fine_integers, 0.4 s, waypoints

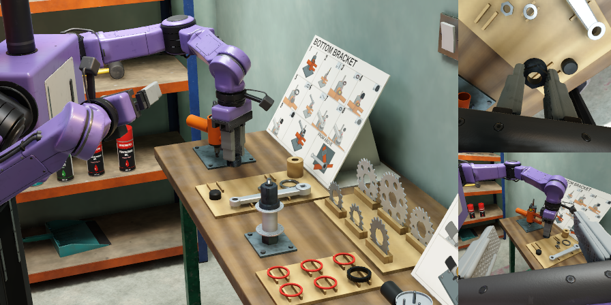R 363 -306 1215, 15 99 -7, 95 -13 29, 94. L 506 49 960, 1 0 -100, -49 -87 0, 27. Camera 697 -1582 1645, -11 92 -38, 99 11 -4
36279,-30589,121508,-12368,-14190,-14869,9400,50635,4922,95993,30356,-7977,94,2732

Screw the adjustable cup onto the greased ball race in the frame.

36300,-30566,121511,-12372,-14194,-14870,9400,47910,11955,104291,31410,175,-28,0
